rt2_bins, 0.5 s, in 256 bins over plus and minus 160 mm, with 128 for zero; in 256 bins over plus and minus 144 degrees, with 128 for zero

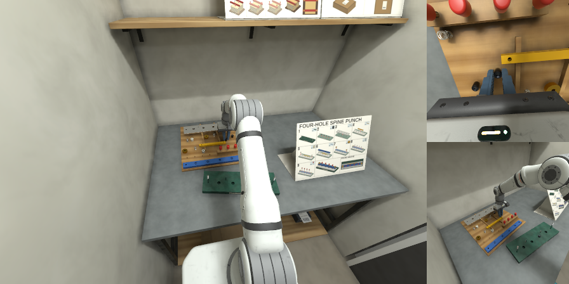R 740 -77 40, 0 0 -100, 0 100 0, 15. Base. Camera 7 135 692, 73 -13 -67, -17 -98 0

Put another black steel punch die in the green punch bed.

0 102 131 175 128 128 128 243 128 128 128
